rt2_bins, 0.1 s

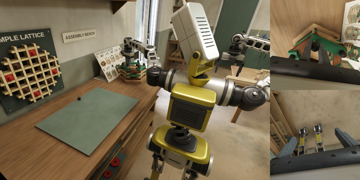R 378 -141 295, 0 0 -100, 0 -100 0, 110. L 432 622 182, 0 0 -100, 33 95 0, 21. Base. Camera -659 -21 632, 77 40 -49, 47 -88 3

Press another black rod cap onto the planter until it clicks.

0 128 128 128 128 128 128 0 128 128 125 128 128 128 226 128 128 128
